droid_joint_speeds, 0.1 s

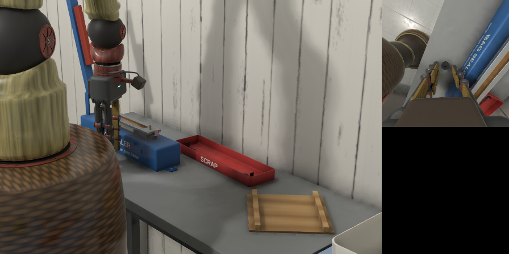R joints -42 5 47 110 1 18 -85, 323 264 50, 0 0 -100, 81 59 0, 36. Torso joints 250. Camera -273 -989 576, 52 79 -33, 84 -55 0

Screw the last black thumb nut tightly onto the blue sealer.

[0.00, 0.07, 0.04, -0.04, 0.00, -0.06, -0.01, 0.72, 0.000]
